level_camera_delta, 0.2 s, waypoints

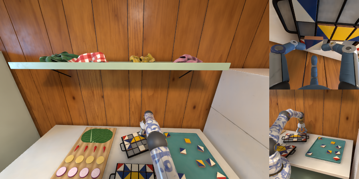R 82 704 735, -12 94 32, -99 -15 6, 41, tips 0 -34 134, 26 16 134, -18 11 131. Base. Camera 768, 0 35 94, 100 0 0

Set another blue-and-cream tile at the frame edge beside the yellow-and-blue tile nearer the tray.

R474504513500501501485t500507497i495492497m500500500 B500500500
